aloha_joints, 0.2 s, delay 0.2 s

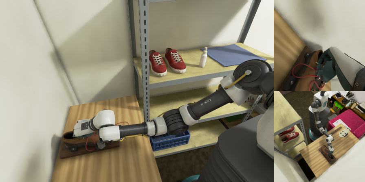R joints 35 19 65 -8 -50 4, 638 -483 111, 16 -40 -90, 96 -16 24, 0, tips 18 37 106, 19 53 108, 7 44 69, -10 40 62, -21 39 56. Torso joints 371. Base. Camera 501 34 734, -26 -74 -62, -93 37 -6
[0.615, 0.339, 1.134, -0.143, -0.868, 0.068, 0.00, 0.018, 0.037, 0.106, 0.019, 0.053, 0.108, 0.007, 0.044, 0.069, -0.010, 0.040, 0.062, -0.021, 0.039, 0.056, 0.371, 0.000, 0.000, 0.000]

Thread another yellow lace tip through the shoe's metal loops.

[0.561, 0.265, 1.075, -0.474, -0.698, 0.092, 0.00, 0.018, 0.039, 0.105, 0.019, 0.050, 0.107, 0.007, 0.044, 0.068, -0.010, 0.041, 0.060, -0.021, 0.040, 0.054, 0.371, 0.000, 0.000, 0.000]
